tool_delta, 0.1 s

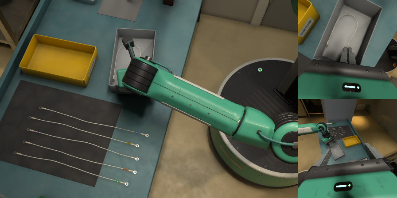R 1 594 766, -60 52 -61, -80 -32 51, 110. L -49 949 535, -8 87 49, 99 1 15, 3. Camera 975, -1 90 44, 100 1 0

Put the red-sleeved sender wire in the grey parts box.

R500500500500500500500 L500500500500500500497
